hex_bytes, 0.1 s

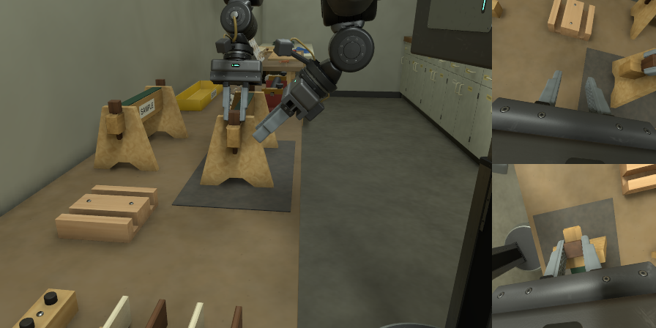R -26 218 880, -5 93 -36, -99 -1 11, 25. L 29 207 722, -70 71 9, 13 0 99, 40. Camera 395, 0 35 94, 100 0 0

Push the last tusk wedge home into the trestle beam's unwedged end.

7E87FB81E800800800FFF800800800800800800A3B
